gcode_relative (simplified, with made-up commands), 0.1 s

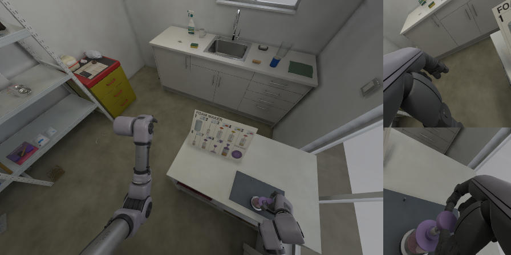R 296 -391 174, 3 3 -100, 77 -64 1, 13, tips 16 27 108, 23 66 109, 5 44 63, -12 43 56, -28 41 51. L 564 264 342, 0 0 -100, -100 0 0, 96, tips 15 12 123, 26 -105 124, 5 -106 125, -16 -106 122, -40 -102 103. Base. Camera 229 8 942, 53 6 -85, 11 -99 0

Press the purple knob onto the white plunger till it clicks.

T1 G91 G1 X0.0 Y0.0 Z-2.6 A0.0 B0.0 C0.0 S0.4
